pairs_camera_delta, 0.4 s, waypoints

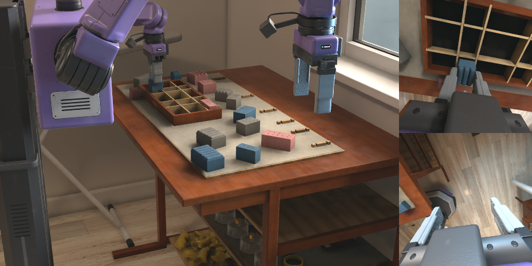R 209 -67 1127, 1 93 37, 22 36 -91, 94. L -149 -188 2046, 1 93 38, 39 34 -85, 32. Base. Camera 679, -1 -93 -37

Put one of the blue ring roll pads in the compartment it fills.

R: position x=+0 y=+0 z=+0 | L: position x=+0 y=+30 z=+12 rotation rx=+0.1 ry=+0.0 rz=-0.1 grip=-9 | base forward=+0 left=+0 turn_left=+0.0
